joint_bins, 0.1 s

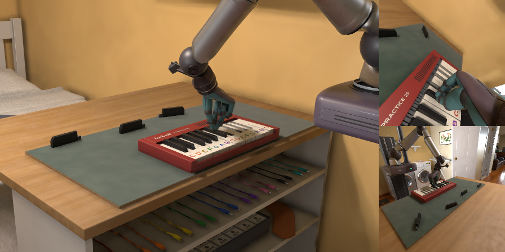R joints -55 56 -31 97 -8 53 128, 466 129 66, 1 -1 -100, -1 -100 1, 0, tips 14 41 124, 23 47 124, 6 48 124, -10 41 58, -22 41 53. Torso joints 728. Base. Camera -355 1107 496, 65 -69 -32, -72 -69 3

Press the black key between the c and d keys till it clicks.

127 123 126 129 126 130 125 0 128 123 130 129 132 129 128 132 129 129 127 130 129 128 129 128 128 128 128
